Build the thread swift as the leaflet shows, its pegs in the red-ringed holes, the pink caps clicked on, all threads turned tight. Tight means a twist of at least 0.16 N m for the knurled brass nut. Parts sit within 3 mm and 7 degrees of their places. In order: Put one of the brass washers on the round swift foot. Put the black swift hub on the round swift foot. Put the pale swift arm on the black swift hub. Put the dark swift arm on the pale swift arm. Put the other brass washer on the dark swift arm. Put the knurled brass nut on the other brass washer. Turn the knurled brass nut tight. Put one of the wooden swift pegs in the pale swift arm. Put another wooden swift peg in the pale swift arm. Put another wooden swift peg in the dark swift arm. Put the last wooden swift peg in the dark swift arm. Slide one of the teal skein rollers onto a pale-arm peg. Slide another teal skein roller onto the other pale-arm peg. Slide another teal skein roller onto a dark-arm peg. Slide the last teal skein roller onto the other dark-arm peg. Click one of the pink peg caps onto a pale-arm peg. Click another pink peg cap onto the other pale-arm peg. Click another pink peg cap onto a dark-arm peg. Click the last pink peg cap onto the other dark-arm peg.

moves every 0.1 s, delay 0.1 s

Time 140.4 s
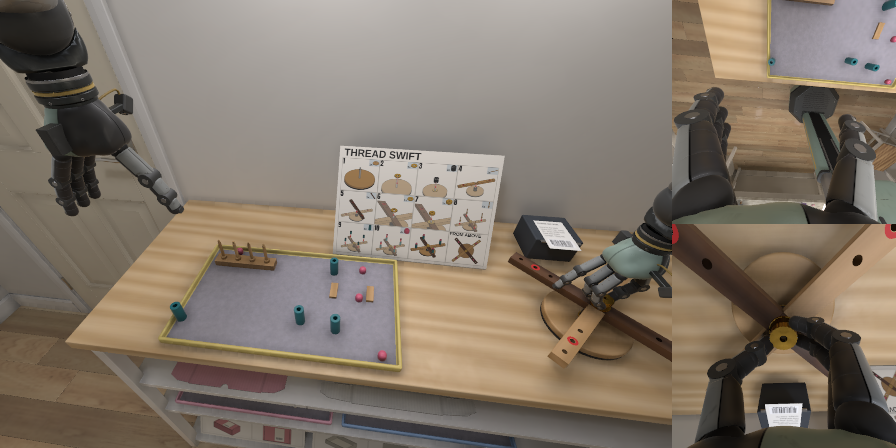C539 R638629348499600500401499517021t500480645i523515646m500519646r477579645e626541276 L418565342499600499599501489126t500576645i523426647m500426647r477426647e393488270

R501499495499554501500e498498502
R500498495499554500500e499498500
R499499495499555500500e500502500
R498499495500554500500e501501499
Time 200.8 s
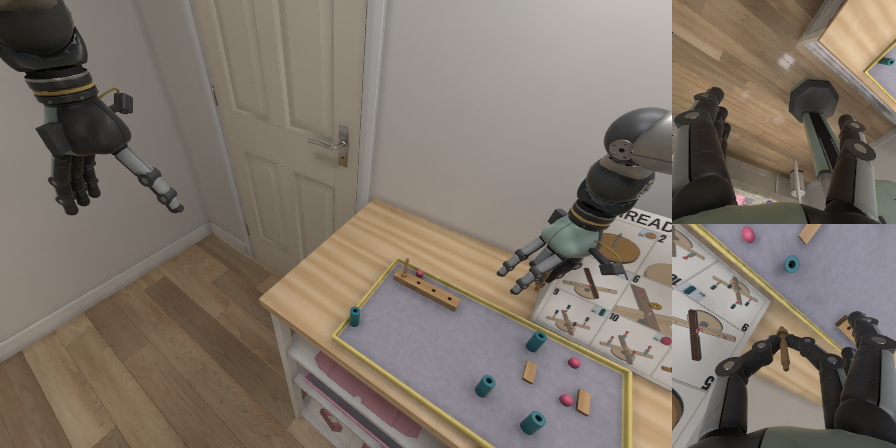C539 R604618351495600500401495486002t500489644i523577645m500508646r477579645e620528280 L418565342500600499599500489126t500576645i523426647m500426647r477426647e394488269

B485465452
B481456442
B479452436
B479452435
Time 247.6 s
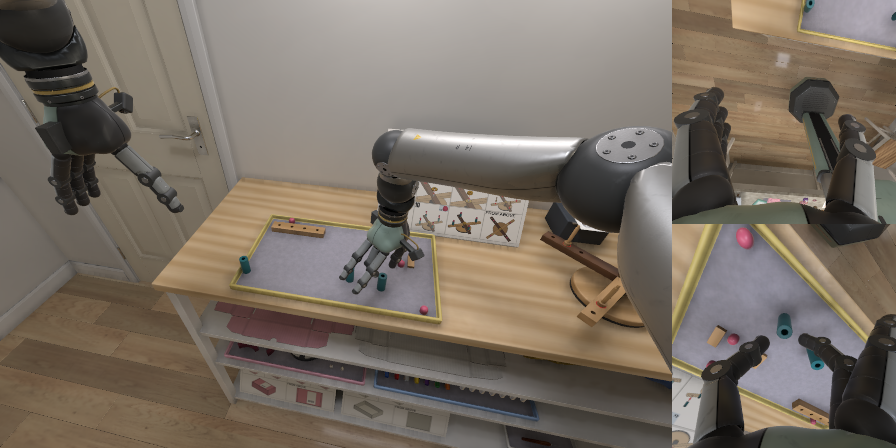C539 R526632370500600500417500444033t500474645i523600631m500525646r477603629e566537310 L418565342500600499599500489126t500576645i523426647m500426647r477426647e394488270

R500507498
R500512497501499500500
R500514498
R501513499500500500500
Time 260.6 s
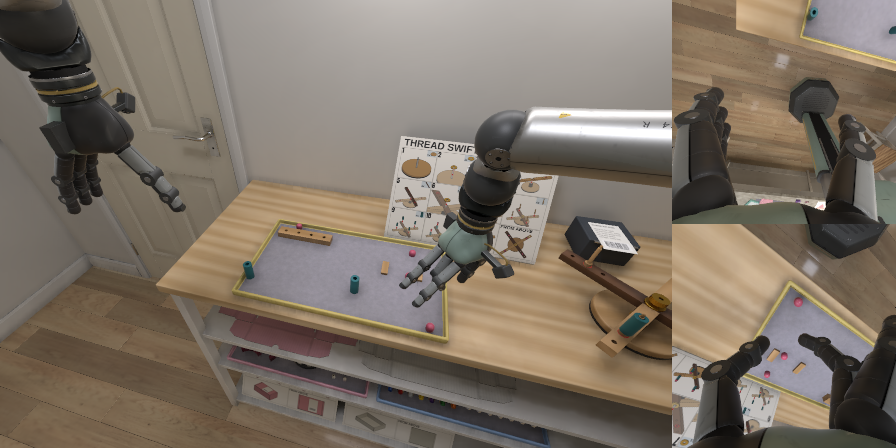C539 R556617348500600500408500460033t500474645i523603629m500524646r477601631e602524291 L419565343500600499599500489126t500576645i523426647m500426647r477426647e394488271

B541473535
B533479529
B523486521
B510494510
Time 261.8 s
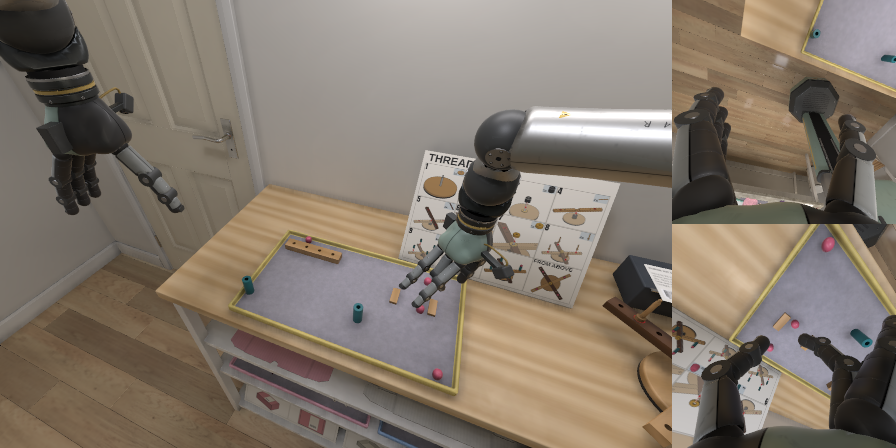C539 R555617347500600500408500460033t500474645i523603629m500524646r477601631e602524293 L418565342499600499599501489126t500576645i523426647m500426647r477426647e394488270

hold
R488502499
R474507500
R459510500
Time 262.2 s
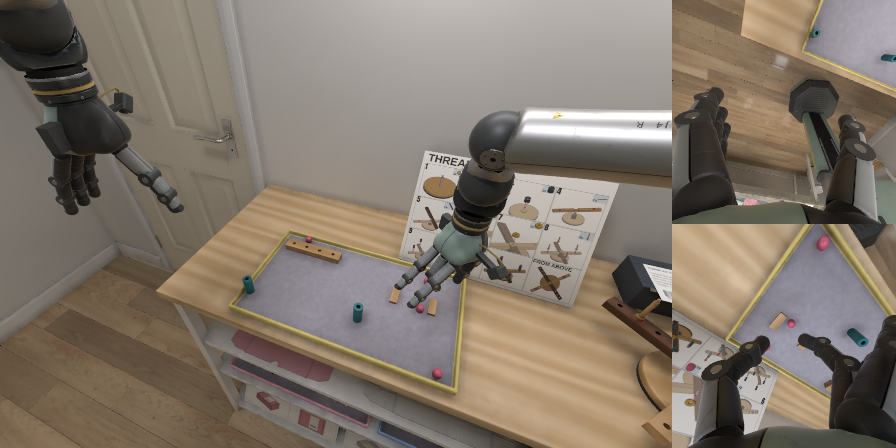C539 R551618347500600500408500460033t500474645i523603629m500524646r477601631e601524294 L418565342499600499599501489126t500576645i523426647m500426647r477426647e394488270

R448512499
R443513498e458508522
R443512498e456509520
R449511498e458508516
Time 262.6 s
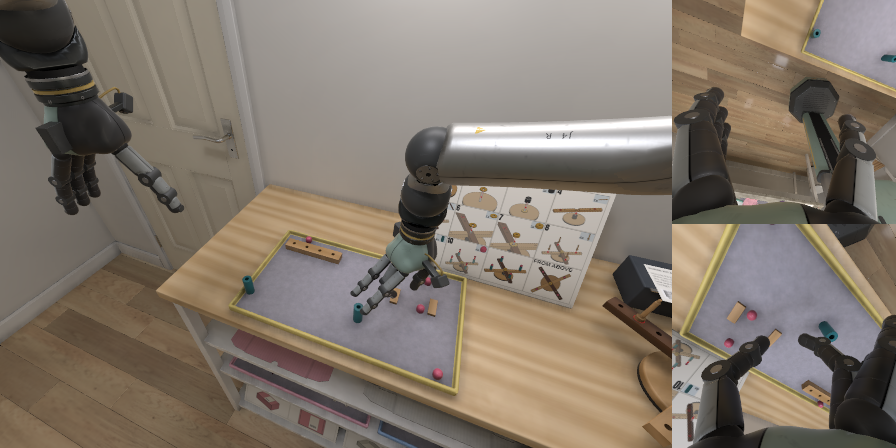C539 R529624347500600500408500460033t500474645i523603629m500524646r477601631e587527302 L418565342499600499599500489126t500576645i523426647m500426647r477426647e394488270

R457510499e463508512
R468509499
R478509499
R489510499
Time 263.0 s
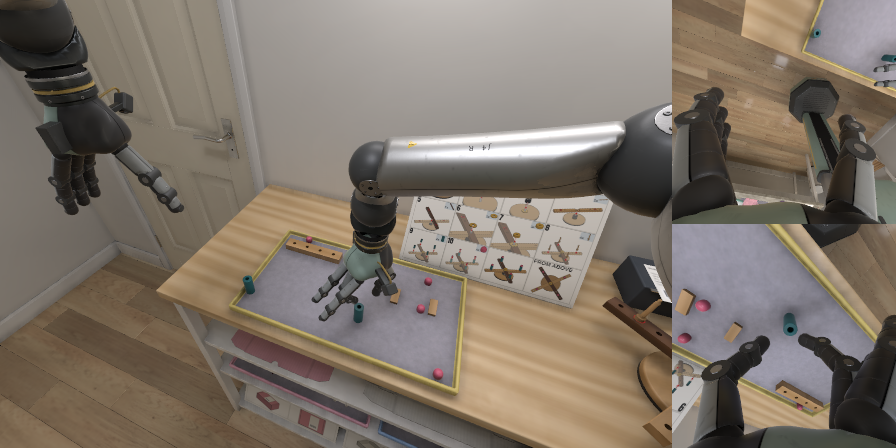C539 R511628347500600500408500460033t500474645i523603629m500524646r477601631e571530308 L418565342500600499599500489126t500576645i523426647m500426647r477426647e394488270

R497510499
R501506499
hold
hold
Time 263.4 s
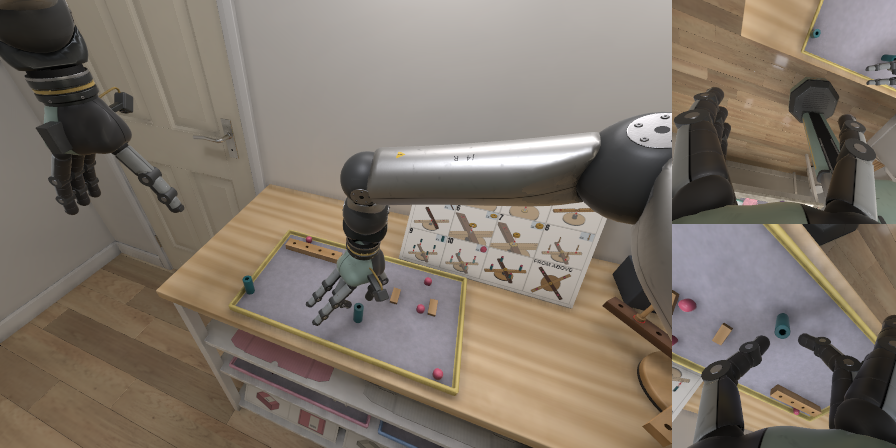C539 R509632347500600500408500460033t500474645i523603629m500524646r477601631e568533309 L418565342499600499599500489126t500576645i523426647m500426647r477426647e394488270

hold
R501506499
R502514500
R502516499
R501514499
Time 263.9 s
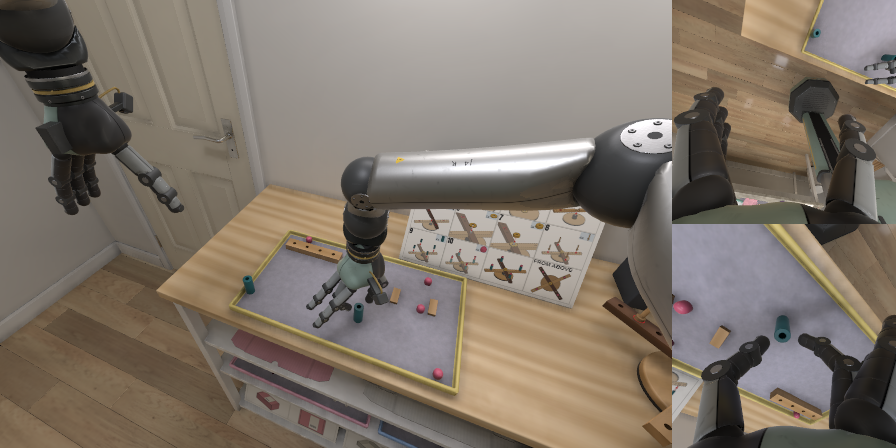C539 R510635347500600500408500460033t500474645i523603629m500524646r477601631e568535310 L418565342500600499599500489126t500576645i523426647m500426647r477426647e394488270

R500511499
R501507499
hold
R501500498
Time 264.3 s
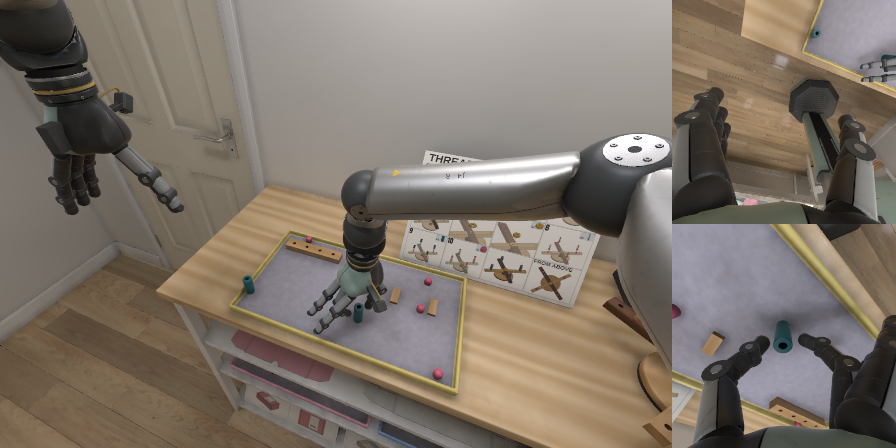C539 R509640347500600500408500460033t500474645i523603629m500524646r477601631e568539310 L418565342500600499599500489126t500576645i523426647m500426647r477426647e394488270

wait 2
R501500499t500501500r500502498
R501501499t500505500m500496500
Rt500508500m500493500
Rt500504500m500496500
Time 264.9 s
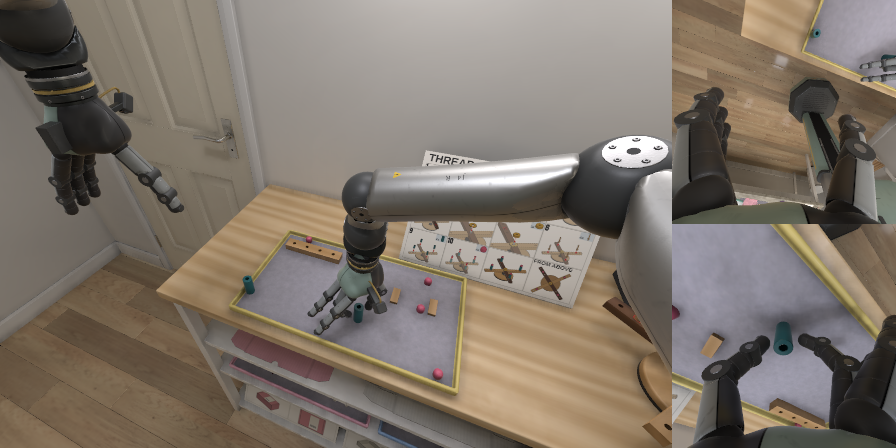C539 R510641347499600500408499460032t500475645i523603629m500524646r477600631e568539311 L418565342500600499599500489126t500576645i523426647m500426647r477426647e394488270

Rt500504499i500498501m500494499r500502498
Rt500501500i500500501m500500501r500503497
Rt500504501m500497501
Rm500497501
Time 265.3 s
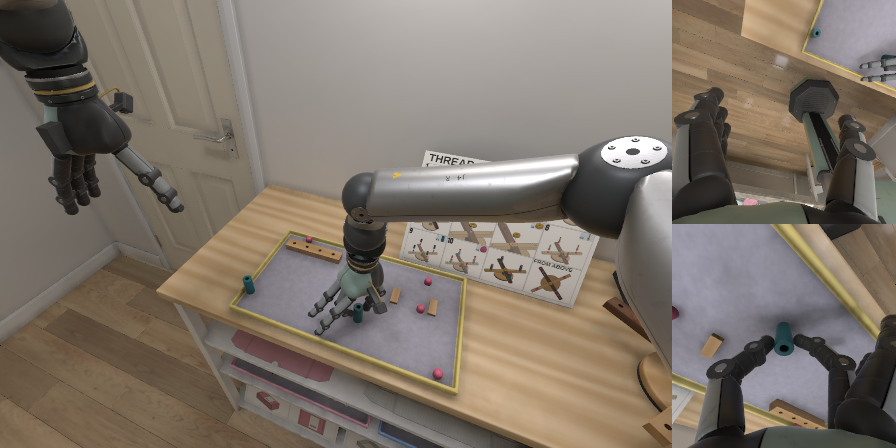C539 R510641347499600500408499460021t500480644i523601630m500518646r477599632e568539311 L418565342500600499599500489126t500576645i523426647m500426647r477426647e394488270

Rt500501500m500498499
R501498499t500505497i500498502m500490496r500502498
R501491499t500510495i500495504m500482492r500498501
R503484499t500513494i500494505m500479491r500495504
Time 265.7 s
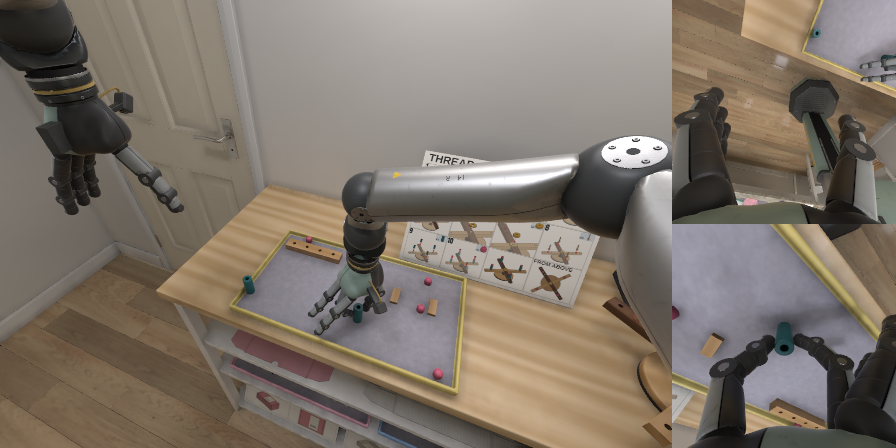C539 R510641347499600500408499460019t500481645i523602629m500517646r477599632e568539311 L418565342500600499599500489126t500576645i523426647m500426647r477426647e394488270

R511484498t500513495i500494505r500494505
R522486498500501500500t500513495i500494505m500480492r500496503
R535486498500502500500i500493505r500497502
R546484498500502500500i500493504e535487488
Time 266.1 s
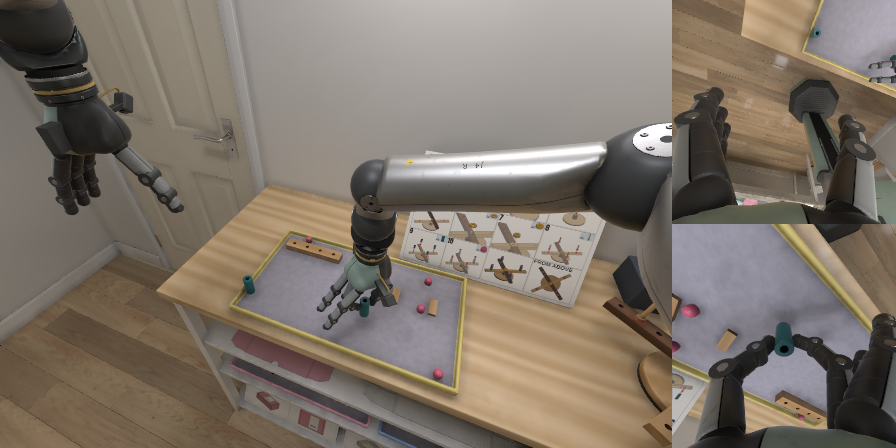C539 R514635347500600500408500461016t500482644i523595635m500516646r477592638e573535309 L418565342500600499599500489126t500576645i523426647m500426647r477426647e395488270

R554481497500503500500i500493504r500498501e539485484
R557480497500503500500i500493504m500480491r500497502e541488481
R557481497500503500500i500493504r500497502e539489479
R556481497500503500500i500493504r500496502
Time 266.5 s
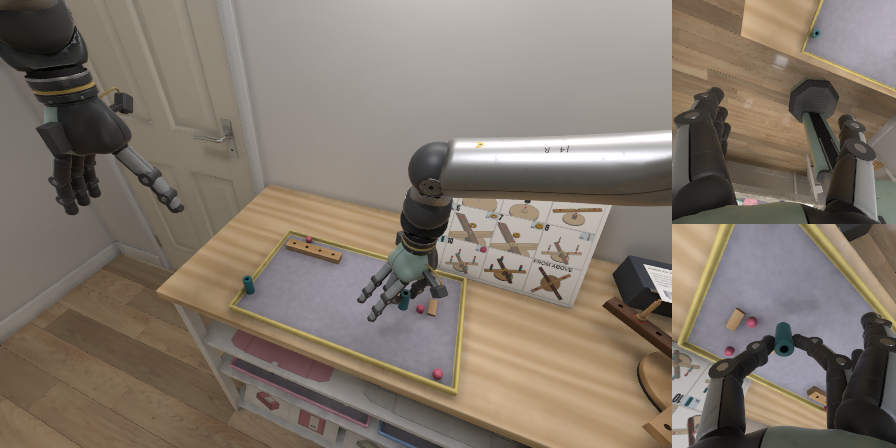C539 R537627347500600501407500464016t500482644i523587640m500516646r477589640e591529302 L418565342500600499599500489126t500576645i523426647m500426647r477426647e394488270

R558480497500503500500i500493503r500498501
R558481497499503500500
R556481497499503499500i500496502r500497501e525491476
R556481498500503499500e519484475
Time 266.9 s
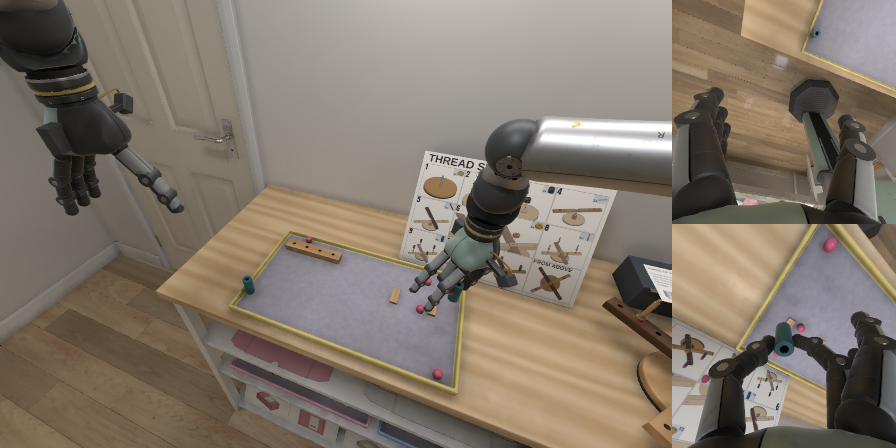C539 R562619346499600500405499469016t500482644i523579644m500516646r477586642e607526290 L418565342500600499599500489126t500576645i523426647m500426647r477426647e394488270

R556480498500503500500e516485476
R556480498500503500500r500496502e516492479
R555481497500503499500r500495502e514495482
R553482497500503499500e510496485
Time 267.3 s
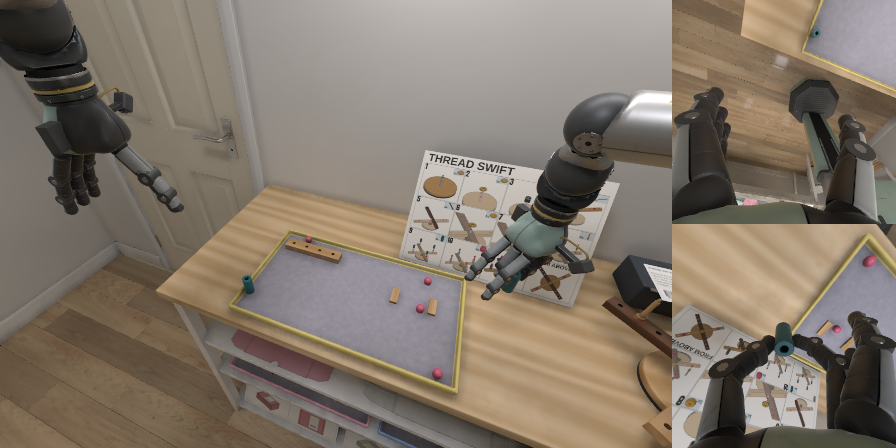C539 R587610346499600500404499473016t500482644i523577645m500516646r477582643e616520279 L418565342499600499599500489126t500576645i523426647m500426647r477426647e394488270

R544485498e506497490
R535488498500502500500e503497494
R524491499e501498498
R515494498500501499500
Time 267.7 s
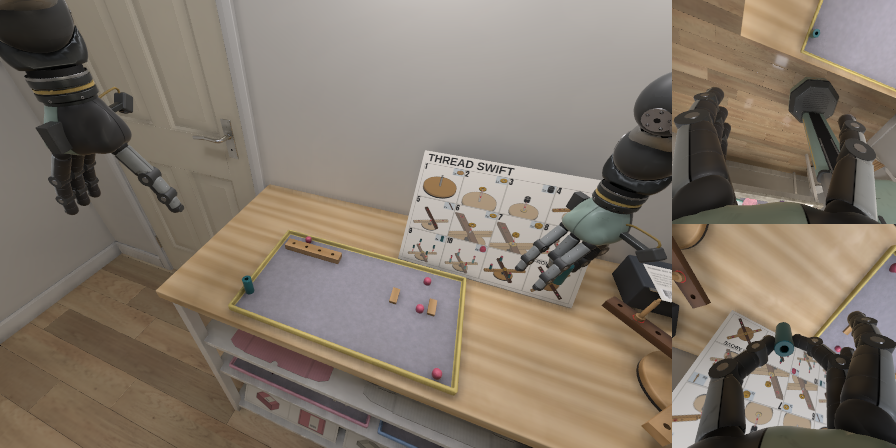C539 R607604345499600500403499476016t500482644i523577645m500516646r477577645e620519273 L418565342499600499599501489126t500576645i523426647m500426647r477426647e394488270

R507496498
hold
hold
hold
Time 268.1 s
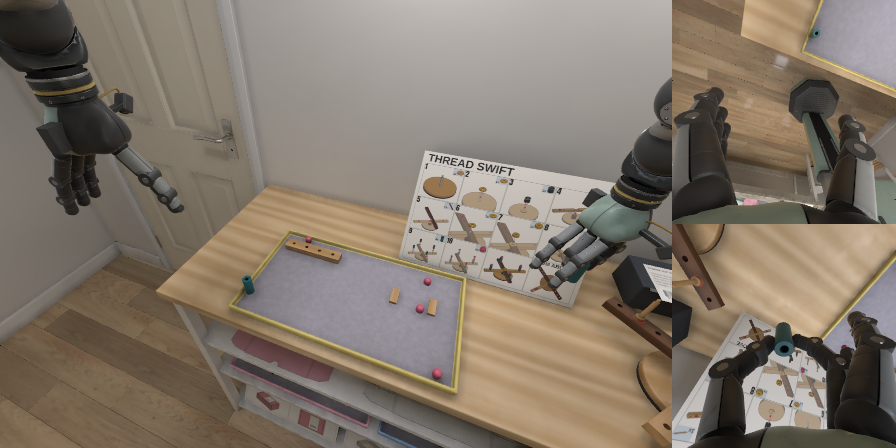C539 R611603345500600500403500477016t500482644i523577645m500516646r477577645e621518272 L418565342499600499599501489126t500576645i523426647m500426647r477426647e394488270

hold
hold
R498499500
hold
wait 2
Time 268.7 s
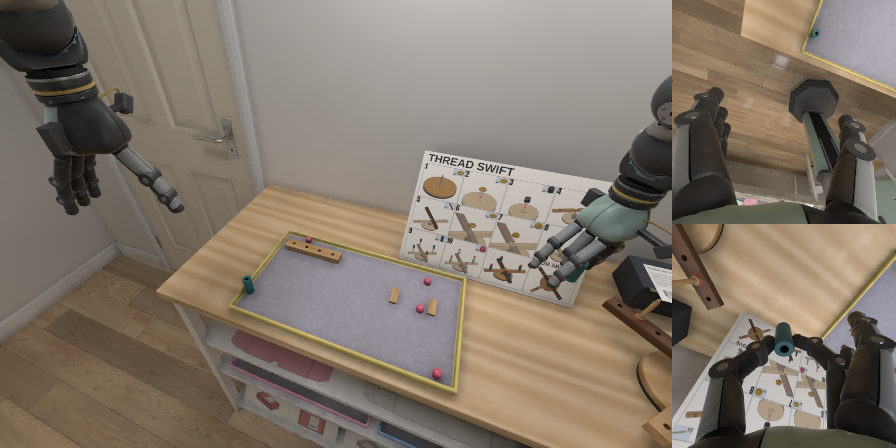C539 R611603345500600500403500477016t500482644i523577645m500516646r477577645e621518272 L418565342499600499599501489126t500576645i523426647m500426647r477426647e394488270

B502497495
B508487481
B515474464
B519466454
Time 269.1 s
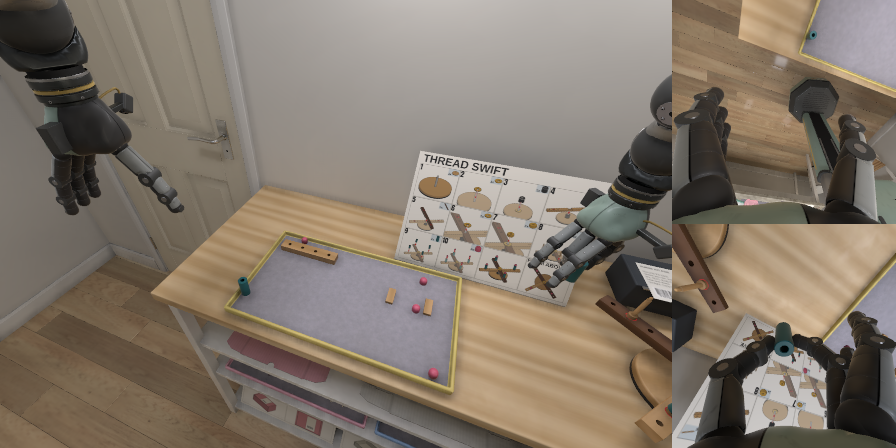C539 R611602345501600500403501477016t500482644i523577645m500516646r477577645e623518273 L418565342500600500599500489126t500576645i523426647m500426647r477426647e396488271

B519466453
B514474464
R495495495 B507487481
hold
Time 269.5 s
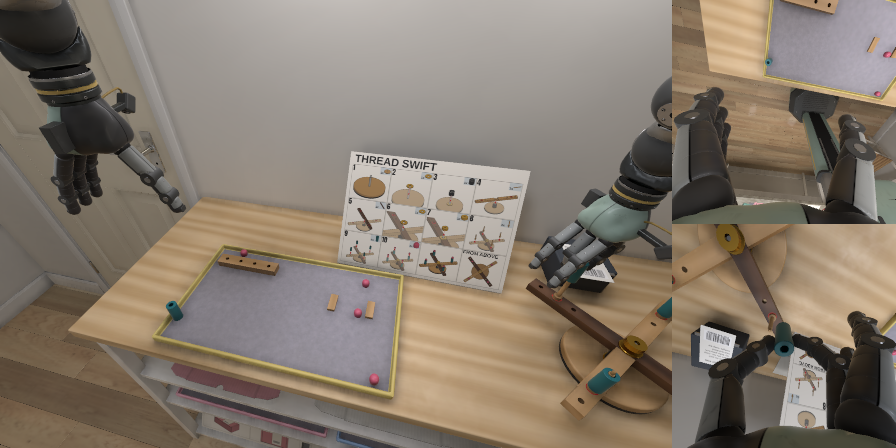C539 R610604345499600500403499477016t500482644i523577645m500516646r477577645e617518270 L418565342498600499599502489126t500576645i523426647m500426647r477426647e391487268

hold
hold
hold
hold
